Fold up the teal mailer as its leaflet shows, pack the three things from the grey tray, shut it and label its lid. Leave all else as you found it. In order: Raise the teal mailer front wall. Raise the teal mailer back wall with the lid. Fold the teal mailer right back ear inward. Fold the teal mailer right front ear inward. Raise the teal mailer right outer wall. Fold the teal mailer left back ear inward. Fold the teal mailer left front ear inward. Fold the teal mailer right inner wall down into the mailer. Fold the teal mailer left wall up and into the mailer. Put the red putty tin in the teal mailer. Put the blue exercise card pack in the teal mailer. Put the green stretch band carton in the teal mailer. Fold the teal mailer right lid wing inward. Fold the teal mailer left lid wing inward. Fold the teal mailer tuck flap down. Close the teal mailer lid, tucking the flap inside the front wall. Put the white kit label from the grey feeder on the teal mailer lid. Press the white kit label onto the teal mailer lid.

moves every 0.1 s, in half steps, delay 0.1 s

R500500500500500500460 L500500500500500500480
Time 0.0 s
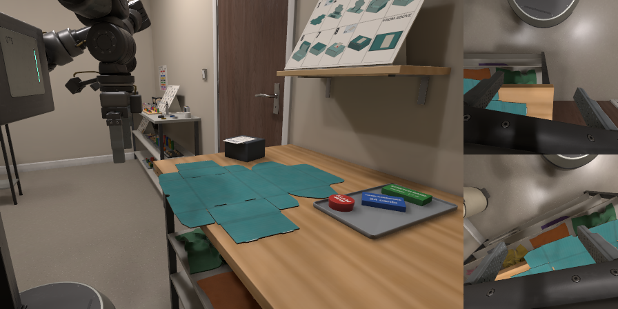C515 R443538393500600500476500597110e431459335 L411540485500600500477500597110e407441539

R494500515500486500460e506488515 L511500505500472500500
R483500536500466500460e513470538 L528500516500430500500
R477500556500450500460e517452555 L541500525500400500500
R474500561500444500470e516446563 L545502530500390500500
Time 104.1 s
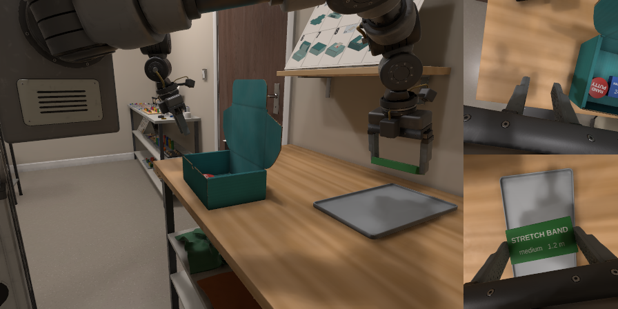C515 R592544400517598511556500417097e541459348 L462542479531594514540500408035e433442518

R411436440482502528500
R408434446487502521500e481446457
R403432452493504511500e473440440
R399430455e466436431
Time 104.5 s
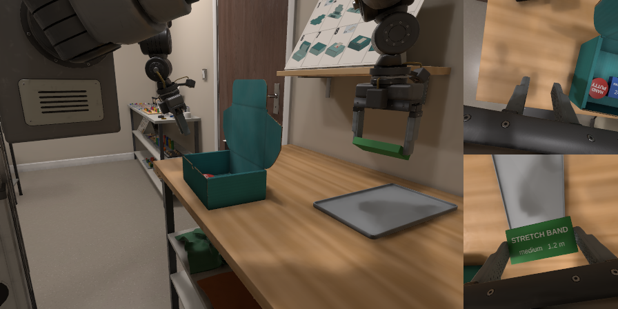C515 R576532390503600502555500416097e538452342 L462542479531594514540500408035e433442518

R398432463498504502500e464446431
R395434473e461444441
R393438487500504502500e461450455
R392438497500504502500e462446469
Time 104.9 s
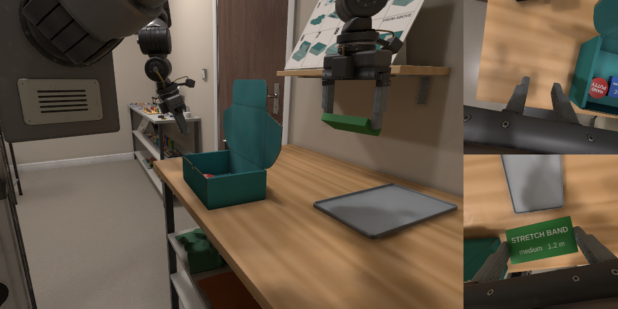C515 R553517384503600502552500415097e529437326 L462542479531594514540500408035e433442518

R390440510500506502500e463444487
R388444524500506502500e467442506
R390452541500506502500
R398458556500506502500
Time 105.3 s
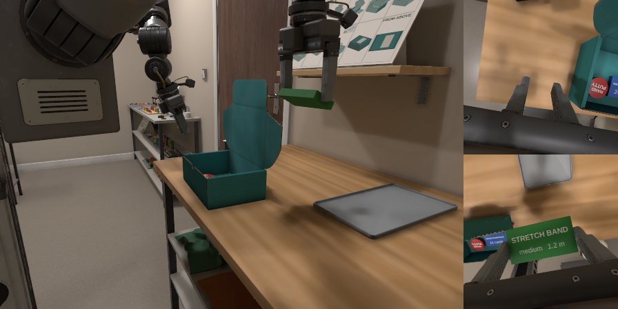C515 R533507387503600502549500413097e523429325 L462542479531594514540500409035e433442518

R406470573500506502500
R411480584500506502500e485452587
R419494597505506493500e483454601
R429506604510506483500e480458614
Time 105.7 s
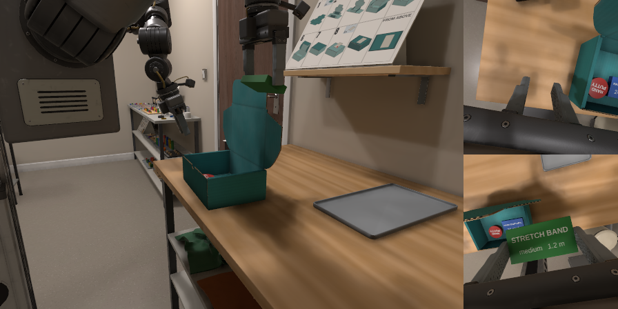C515 R515502402504600501545499411097e520419338 L462542479531594514540500409035e433442518

R440524607513506473500e475466632
R450540607516506468500e467476653
R463560602518504468500e466496663
R472576595516502470500e465518671
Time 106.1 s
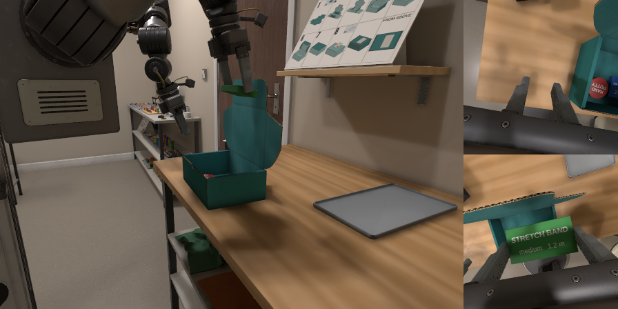C515 R503509426526596511540499408097e513412373 L462542479531594514540500409035e433442518

R482592576513500475500e470544663
R488606563511500479500e473566654
R492614545510500485500e481586635
R496618532507500489500e490600616
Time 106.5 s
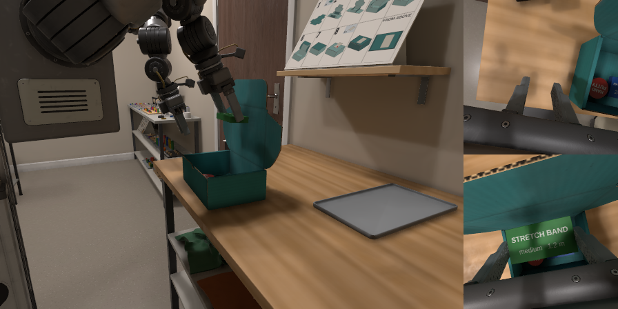C515 R500527438539590516540499408097e509419398 L462542479531594514540500409035e433442518

R498622520e498610596
R499622512502498496500e500614579
R499608506e509610554
R498592502e514602534
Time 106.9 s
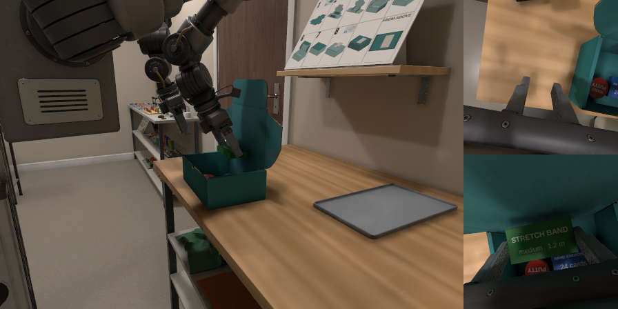C515 R500552442543588519540500408097e508441418 L462542479531594514540500409035e433442518

R498584500
R500578498
R500556500
R498532500500500500512
